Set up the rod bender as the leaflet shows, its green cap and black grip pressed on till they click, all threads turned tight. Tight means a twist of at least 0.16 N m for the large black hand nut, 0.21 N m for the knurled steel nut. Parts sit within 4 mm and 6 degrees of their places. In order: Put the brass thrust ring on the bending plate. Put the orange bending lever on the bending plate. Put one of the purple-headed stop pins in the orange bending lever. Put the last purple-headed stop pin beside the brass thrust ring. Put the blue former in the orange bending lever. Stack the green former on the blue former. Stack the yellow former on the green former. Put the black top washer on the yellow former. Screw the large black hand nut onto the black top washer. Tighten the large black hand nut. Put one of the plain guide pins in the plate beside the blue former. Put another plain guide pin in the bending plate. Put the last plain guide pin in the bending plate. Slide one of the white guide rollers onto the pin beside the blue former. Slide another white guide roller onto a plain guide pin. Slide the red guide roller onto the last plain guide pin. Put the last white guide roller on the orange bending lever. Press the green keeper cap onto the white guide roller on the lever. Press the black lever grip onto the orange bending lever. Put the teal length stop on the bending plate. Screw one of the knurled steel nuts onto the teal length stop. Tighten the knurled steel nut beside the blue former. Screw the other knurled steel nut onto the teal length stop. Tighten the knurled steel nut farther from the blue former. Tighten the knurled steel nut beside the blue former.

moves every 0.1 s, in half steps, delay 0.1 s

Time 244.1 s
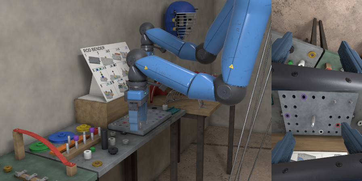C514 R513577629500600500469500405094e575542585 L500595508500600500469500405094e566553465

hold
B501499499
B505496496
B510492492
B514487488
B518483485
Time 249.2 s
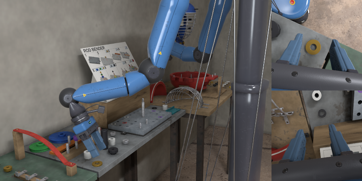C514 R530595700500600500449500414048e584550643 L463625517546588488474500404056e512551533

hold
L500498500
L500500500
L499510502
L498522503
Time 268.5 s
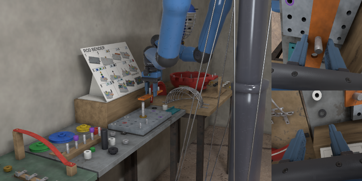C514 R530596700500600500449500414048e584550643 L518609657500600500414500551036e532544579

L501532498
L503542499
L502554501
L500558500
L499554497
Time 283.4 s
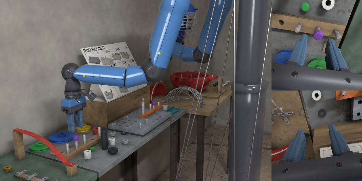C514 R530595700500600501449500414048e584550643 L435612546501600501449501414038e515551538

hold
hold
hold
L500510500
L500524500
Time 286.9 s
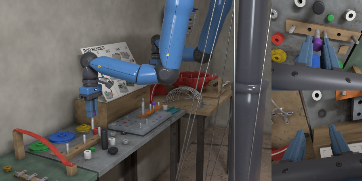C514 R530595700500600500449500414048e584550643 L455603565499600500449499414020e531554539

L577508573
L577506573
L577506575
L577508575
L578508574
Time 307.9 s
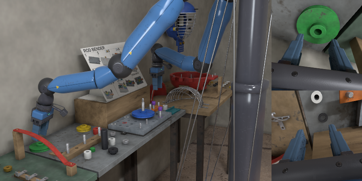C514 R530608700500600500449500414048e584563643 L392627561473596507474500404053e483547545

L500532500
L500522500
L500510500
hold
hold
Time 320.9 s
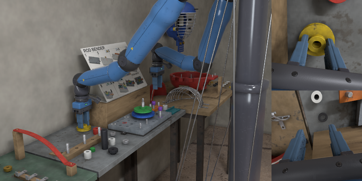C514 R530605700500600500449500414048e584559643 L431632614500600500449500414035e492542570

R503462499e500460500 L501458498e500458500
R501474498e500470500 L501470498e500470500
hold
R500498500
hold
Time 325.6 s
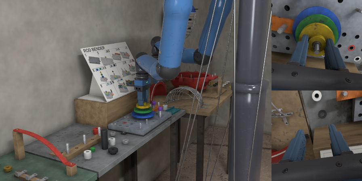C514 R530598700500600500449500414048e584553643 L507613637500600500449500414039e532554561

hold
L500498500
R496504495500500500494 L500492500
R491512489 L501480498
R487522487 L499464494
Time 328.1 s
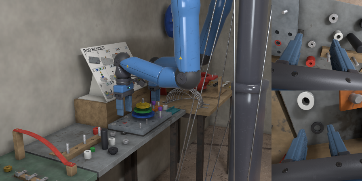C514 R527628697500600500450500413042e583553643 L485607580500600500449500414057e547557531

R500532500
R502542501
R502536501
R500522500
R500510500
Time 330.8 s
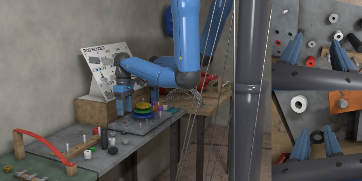C514 R524622689500600501450501413030e586554638 L485607580500600500449500414057e547557531

R473444410
R471450406
R471458404
R469460402
R470462401
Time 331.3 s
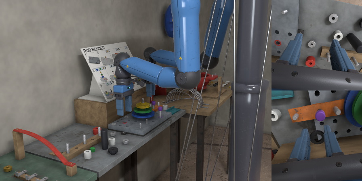C514 R517608663500600501450501413030e589556629 L485607580500600500449500414057e547557531

R470466401
R471472404
R473478410
R478492432
R486504457
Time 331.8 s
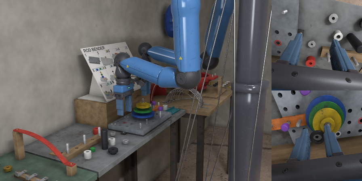C514 R510601638500600501450501413030e587556626 L485607580500600500449500414057e547557531

R493506478
hold
hold
hold
R500510500
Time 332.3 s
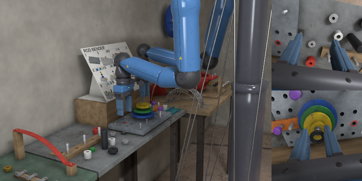C514 R509602636500600500450500413030e587556625 L485607580500600500449500414057e547557531

R497520501
R497526501
R500528500
R502528501
R500520500
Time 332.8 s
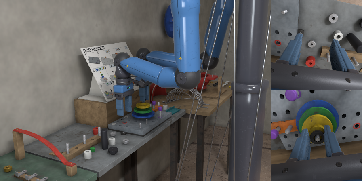C514 R508609636500600500450501413030e587556625 L485607580500600500449500414057e547557531

R500510500
hold
hold
R500500500500500500513
hold
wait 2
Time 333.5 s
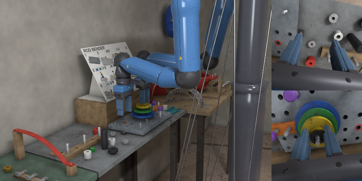C514 R508611636500600500450500413030e588556625 L485607580500600500449500414057e547557531

hold
hold
R500498500 L499500497
R500486500 L498504489500498500500
R502474501 L494508479500496500500
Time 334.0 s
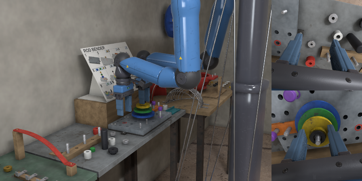C514 R508610636500600500450500413043e587556625 L484607579500600500450500413057e547557531

R507464507 L489516462502494501500
R516460520498500499503 L483524443502490501500
R533468541 L480530429500488500500
R548482561500502500500 L476534421499488502500
R558494572 L475536418499488502500
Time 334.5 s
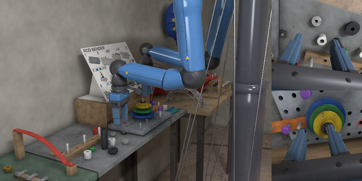C514 R515601645500600500450500414046e592557626 L479614563500600501458501409057e553556531

R560502576 L477536420499490502500
R560510576 L478536425499490502500
R558514575 L479536433498488499500
R557514576 L483530453498488499500
R557514576 L489522473499490502500
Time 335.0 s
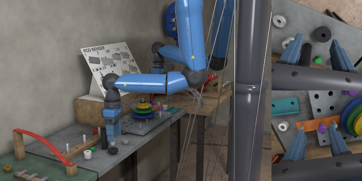C514 R532603666500600499449499414046e599557626 L474624544501600501468501405057e553557535

R557514574 L496512488
R554512570
R546510557
R533508541 L500500500
R516504523
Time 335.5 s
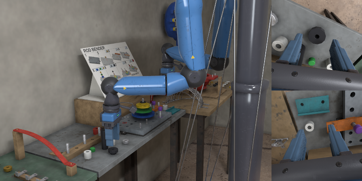C514 R545607683500600499450499414046e600557626 L474626542500600500470500404057e553557535

hold
hold
hold
hold
hold
L500498500
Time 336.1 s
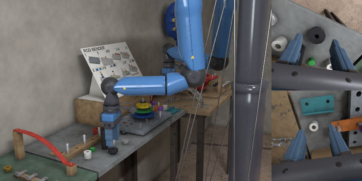C514 R545607684500600500449500414046e600557627 L473626542500600500470500404057e553557535

L500498500
hold
hold
L502510501500498500500
L502520501
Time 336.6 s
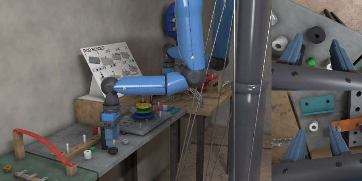C514 R545607684500600500449500414046e600557627 L474627542500600500471500404057e553557535

L500532500
L498540499498498499500
L498536499
L500524500
L503512499
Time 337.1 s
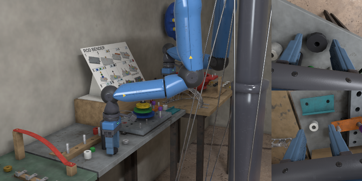C514 R545607684500600500449500414046e600557627 L473636542500600500472500404057e550557535

hold
L500500500
L500500500500500500460
L500500500500500500460
L500498500500500500460
hold
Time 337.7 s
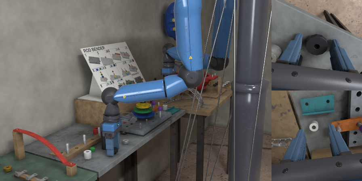C514 R545607684500600500449500414046e600557627 L473636542500600500472500404050e550557535

L500500500500500500460
L500500500500500500490
L500500500500500500490
L500500500500500500490
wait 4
L500490500500496500500
L502478501500490500500
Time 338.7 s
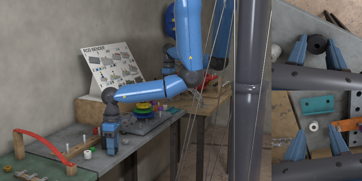C514 R545607684500600500449500414046e600557627 L473635542500600500473500404040e550557535

L504466508500482500500
L505456518500474500500
L511452531500468500500
L518452545500466500500
L522454560502466501500
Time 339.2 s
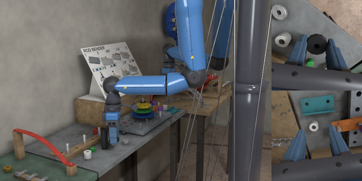C514 R545607684500600500449500414046e600557627 L476623549500600499499499400040e554556533

L525456574503466499500
L530460585501468498500
L531466590501470498500
L532472593503470499500
L533474594503470499500
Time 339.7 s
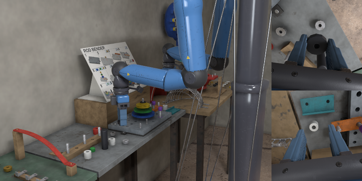C514 R545607684500600500449500414046e600557627 L484613573500600500529500404040e551556529

L535476595501468498500
L532476596501466498500
L532478596501466498500
L534478597501466498500
L534478597501470498500
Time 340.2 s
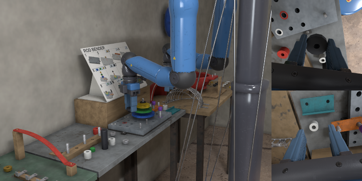C514 R545607684500600500449500414046e600557627 L493607599500600500558500418040e540557535

L534476597500476500500
L534478597502478501500
L533478594503476499500
L533480591501472498500
L531484588501468498500
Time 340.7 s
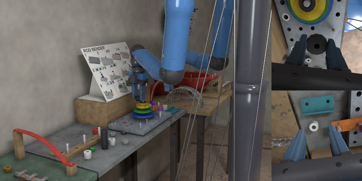C514 R545607684500600500449500414046e600557627 L503601626500600500576500435040e533556553

L522490568501468498500
L516494544500470500500
L509498523502478501500
L502500508502484501500
hold
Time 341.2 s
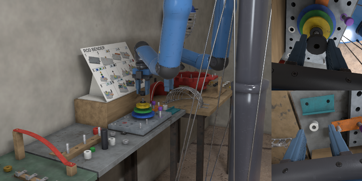C514 R545607684500600500449500414046e600557627 L507599637500600500590500456040e531553562

hold
hold
L500500500
L500502500
L500510500
L501518498
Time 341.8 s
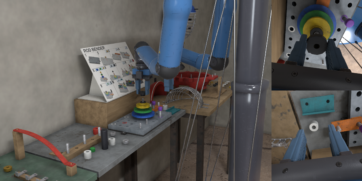C514 R545607684500600500449500414046e600557627 L506600637500600500590500456040e531553562

L501522498501500498500
L500524500
L498520499
L498516499
L500508500
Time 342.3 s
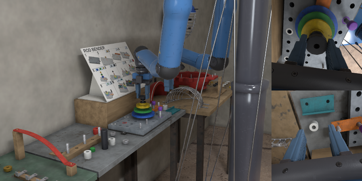C514 R545607684500600500449500414046e600557627 L506606637501600501590500456040e532554561

hold
hold
L498504499500544500500
L498504499500590500500
L498504499499604502500
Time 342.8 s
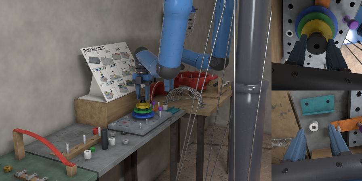C514 R545607684500600500449500414046e600557627 L507606637501600501577500436040e531553561

L498504499500606500500
L498504499500608500500
L498504499502606501500
L498504499502606501500
L498504499502608501500
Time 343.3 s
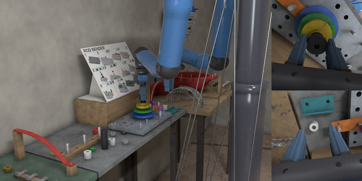C514 R545607684500600500449500414046e600557627 L507606637501600500487500401040e531553561

L498504499502606501500
L500504500503606499500
L500504500503608499500
L500502500503608499500
L500502500503606499500
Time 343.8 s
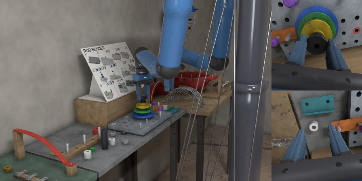C514 R545607684500600500449500414046e600557627 L507606637500600499409500459040e532553561

L500502500501606498500
L500502500501606498500
L500502500501606498500
L500502500501606498500
L500502500501608498500
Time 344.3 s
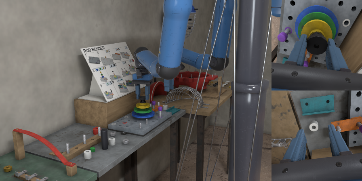C514 R545607684500600500449500414046e600557627 L506606637500600500417500556040e532554561

L500502500501606498500
L500502500501606498500
L500502500501606498500
L500502500501606498500
L501502498500606500500
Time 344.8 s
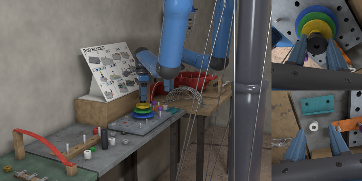C514 R545607684500600500449500414046e600557627 L506606637500600500504500600040e532554561

L501502498500606500500
L501502498498606499500
L501502498500598500500
L501502498500560500500
L501502498498520499500
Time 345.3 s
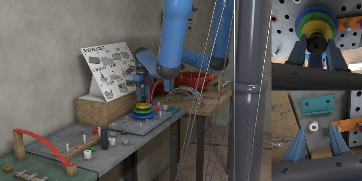C514 R545607684500600500449500414046e600557627 L506607637500600500583500555040e532554561

hold
hold
L501502498500500500510
L501502498500500500508
hold
hold
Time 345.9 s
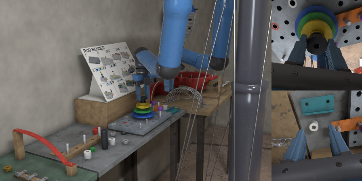C514 R545607684500600500449500414046e600557627 L506607637500600500586500552044e532554561

hold
hold
L500498500500476500500
L500498500500432500500
L500500500498402499500
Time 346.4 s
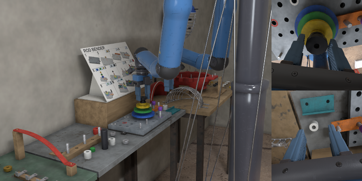C514 R545607684500600500449500414046e600557627 L506607637500600500570500571048e532554561

L500500500498394499500
L500500500500394500500
L500498500500394500500
L500498500500394500500
L500500500500394500500
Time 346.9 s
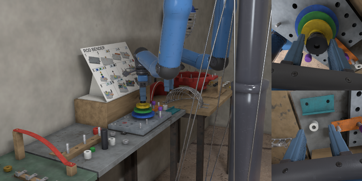C514 R545607684500600500449500414046e600557627 L506607637501600500476500597048e532554561

L500500500498394499500
L500500500498394499500
L500500500499394502500
L501500498499392502500
L501500498500392500500
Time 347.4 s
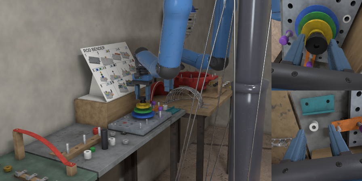C514 R545607684500600500449500414046e600557627 L506607637500600500404500529048e532554561

L500500500500394500500
L500498500500394500500
L500498500500394500500
L500500500499394497500
L500500500499394497500
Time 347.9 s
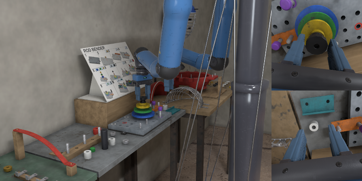C514 R545607684500600500449500414046e600557627 L506607637501600500425500433048e532553561

L500500500500394500500
L500500500499394502500
L501500498500394500500
L500498500500394500500
L500500500500392500500
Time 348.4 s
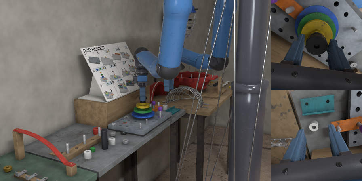C514 R545607684500600500449500414046e600557627 L506607637500600500519500402048e532554561

L500500500500394500500
L501500498498394499500
L500498500498392499500
L500500500500394500500
L500500500500394500500
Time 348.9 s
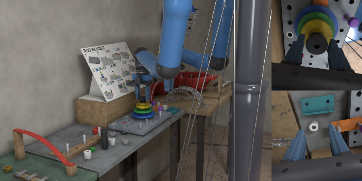C514 R545607684500600500449500414046e600557627 L506607637501600500594499465048e531553561

L500500500500418500500
L500498500500462500500
hold
hold
L500500500499500502460
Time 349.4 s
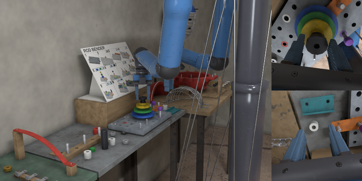C514 R545607684500600500449500414046e600557627 L506607637501600500600499502048e531553561

L500500500500500500460
L500500500500500500460
hold
L500500500500500500460
hold
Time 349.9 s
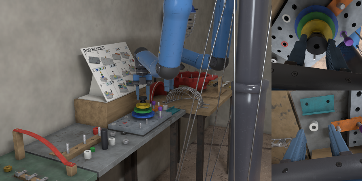C514 R545607684500600500449500414046e600557627 L506607637501600500600499502040e531553561

L500500500500524500500
L500500500500568500500
L500500500500598500500
L500500500502606501500
L500500500502606501500
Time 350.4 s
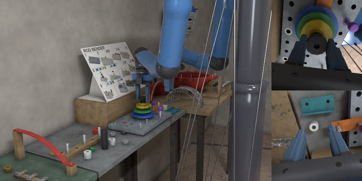C514 R545607684500600500449500414046e600557627 L507607637500600500581500441040e532553561

L500500500500606500500
L500500500500606500500
L500500500503606499500
L500500500503608499500
L500500500503608499500
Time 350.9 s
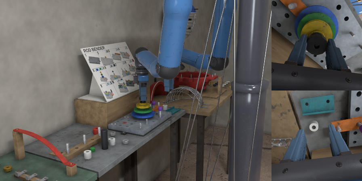C514 R545607684500600500449500414046e600557627 L507607637500600500491500400040e532553561

L500498500503606499500
L500498500503606499500
L500498500501606498500
L500498500501606498500
L500498500503608499500
